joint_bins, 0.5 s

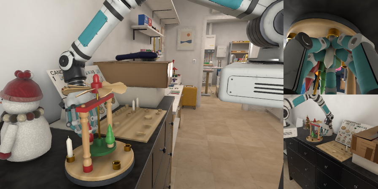R joints -20 58 77 17 63 152, 563 256 1032, -37 14 -92, -75 -63 20, 17, tips 0 -16 146, 15 -5 146, 10 13 146, -10 14 146, -15 -6 146. Torso joints 899. Base. Camera 113 638 1291, 50 -84 -22, -86 -52 0

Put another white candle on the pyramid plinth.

129 125 127 127 132 128 45 128 127 128 128 127 129 129 128 129 128 128 129 128 128 129 128 128 128 128
